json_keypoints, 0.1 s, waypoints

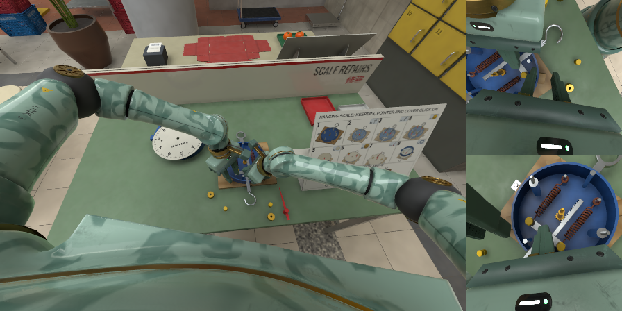R 418 11 35, 24 49 -84, 90 -43 1, 0. L 365 56 83, -17 -28 -94, -85 53 -1, 30. Base. Head 9 58. Camera 109 11 633, 52 9 -85, 16 -99 0
{"right": {"points": [389.6, -47.0, 136.1, 409.2, 15.6, 35.1, 427.3, 7.0, 35.3]}, "left": {"points": [385.0, 89.9, 196.3, 344.3, 69.0, 82.6, 386.2, 42.5, 83.3]}, "base": [0.0, 0.0, 0.000], "head": [0.163, 1.014]}

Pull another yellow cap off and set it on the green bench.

{"right": {"points": [390.9, -45.3, 127.0, 409.4, 16.7, 25.5, 427.5, 8.3, 25.6]}, "left": {"points": [430.9, 102.9, 189.9, 385.4, 63.6, 83.1, 430.4, 42.8, 83.1]}, "base": [0.0, 0.6, 0.000], "head": [0.176, 1.000]}
